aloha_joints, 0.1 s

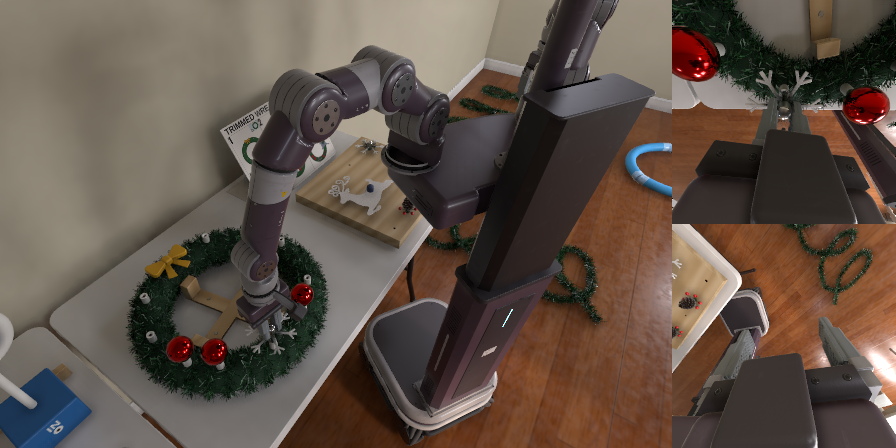R joints 45 9 40 94 0 36 -44, 314 -439 1067, 0 0 -100, 0 -100 0, 94. L joints 109 49 25 84 -1 22 -86, -76 579 904, 0 -1 -100, 38 -93 0, 20. Torso joints 831. Base. Camera -548 635 1652, 66 -29 -70, -40 -92 0
[1.902, 0.859, 0.439, 1.469, -0.015, 0.377, -1.502, 0.22, 0.777, 0.163, 0.702, 1.640, -0.001, 0.637, -0.776, 1.00, 0.831, 0.000, 0.000, 0.000]

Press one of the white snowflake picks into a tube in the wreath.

[1.905, 0.870, 0.436, 1.458, -0.009, 0.382, -1.512, 0.00, 0.777, 0.163, 0.702, 1.641, -0.001, 0.637, -0.776, 1.00, 0.831, 0.000, 0.000, -0.001]
